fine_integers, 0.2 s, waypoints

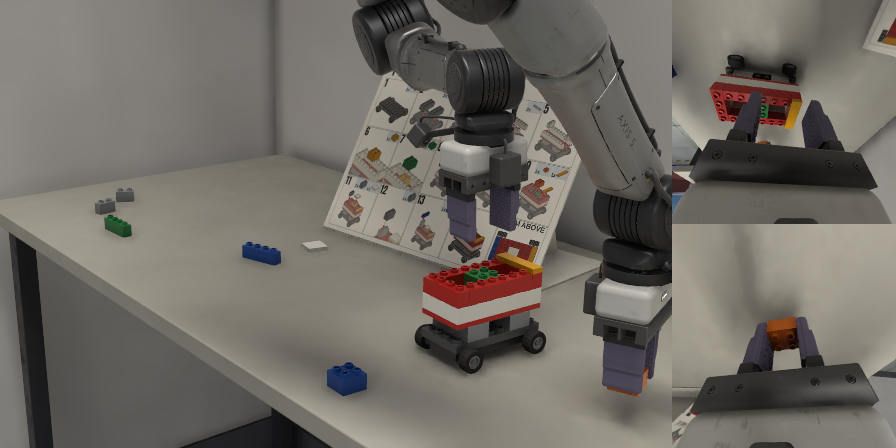R 491 -177 52, 1 0 -100, -34 -94 0, 31. L 324 8 142, 3 3 -100, 70 72 5, 52. Base. Camera 404 -1137 488, -21 93 -29, 97 22 0
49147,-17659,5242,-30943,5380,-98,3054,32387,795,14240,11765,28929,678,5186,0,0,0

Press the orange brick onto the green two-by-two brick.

44129,-13682,11242,-30736,6597,-2,0,23100,9946,14240,11639,29019,674,5112,11,-12,2
